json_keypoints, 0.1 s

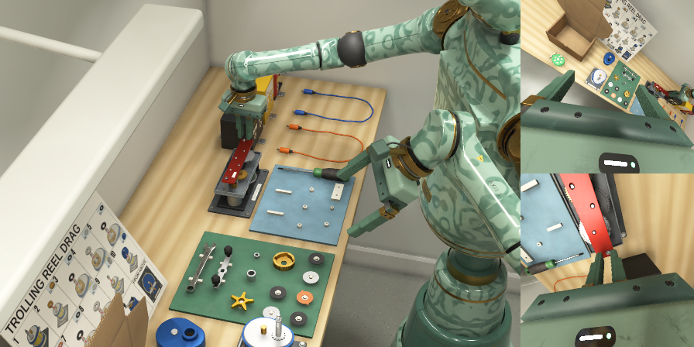R 515 -435 134, 0 1 -100, 90 -44 -1, 14. L 391 306 518, 66 -17 -73, -2 -98 21, 110. Base. Camera 636 1298 1396, -7 -77 -63, -99 10 -1
{"right": {"points": [514.8, -436.6, 253.7, 499.6, -427.6, 133.8, 529.8, -442.4, 133.6]}, "left": {"points": [312.4, 326.8, 605.5, 390.1, 242.4, 531.5, 392.7, 369.3, 503.6]}, "base": [0.0, 0.0, 0.000]}

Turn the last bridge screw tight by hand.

{"right": {"points": [504.1, -433.8, 270.5, 485.6, -428.2, 150.9, 518.3, -436.0, 150.2]}, "left": {"points": [311.9, 326.9, 605.6, 389.6, 242.5, 531.7, 392.3, 369.4, 503.8]}, "base": [0.0, -0.1, 0.000]}
